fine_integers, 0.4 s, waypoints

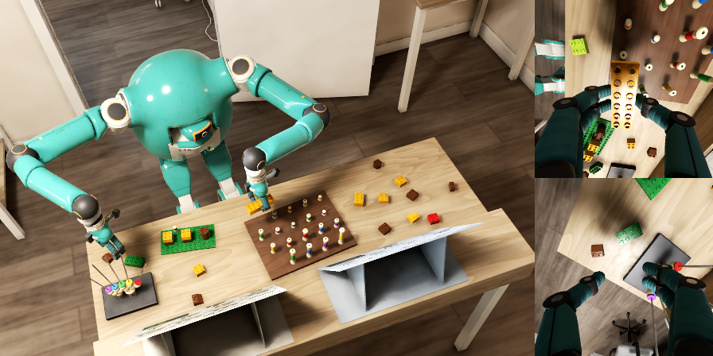R 455 -391 914, 0 -1 -100, 84 54 0, 52, tips 0 -35 146, 12 34 146, -12 34 146. L 490 112 901, 0 0 -100, 99 13 0, 25, tips 0 21 144, 12 -22 146, -12 -22 146. Base. Camera 1469 -173 2362, -58 19 -79, 39 92 -6
45501,-39150,91375,15103,27544,-90,5181,0,-3536,14564,1151,3356,14606,-1151,3355,14631,48994,11155,90141,20708,23595,26,2511,0,2066,14368,1152,-2157,14557,-1152,-2154,14557,0,0,0

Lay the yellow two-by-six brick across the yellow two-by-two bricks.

45553,-39076,91380,15102,27541,-105,5212,0,-3532,14570,1151,3391,14611,-1151,3391,14636,49046,11229,90102,20708,23596,10,1038,0,-629,13066,1152,223,13648,-1152,226,13647,-202,-3097,219
